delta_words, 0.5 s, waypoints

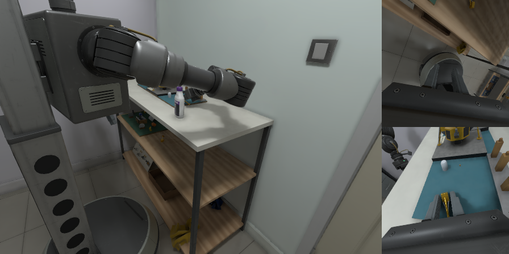R -37 302 1005, -64 55 54, 65 1 76, 24. L -464 476 1020, 42 89 -18, 68 -44 -58, 31. Camera 1146, 2 43 90, 100 -4 0

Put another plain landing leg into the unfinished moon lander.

R right 3 up 21 near 3 open 7 L right 57 down 50 away 4 tipaway 12 ccw 5 tipright 5
